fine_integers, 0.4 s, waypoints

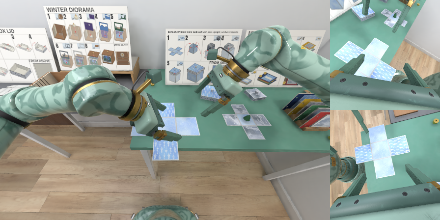R 481 -134 984, 0 50 -87, 100 1 1, 110. L 391 -12 984, 23 -63 -74, -94 -35 1, 110. Base. Head 0 49. Camera 190 0 1263, 66 0 -75, 0 -100 0
48146,-13355,98401,-19195,-19371,-5212,11000,39112,-1204,98357,21360,-14753,8213,11000,0,0,0,-21,8485

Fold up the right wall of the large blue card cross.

48251,-13362,98300,-19190,-19359,-5190,11000,39217,-1210,96684,21365,-14744,8188,7000,13,0,0,-45,8486
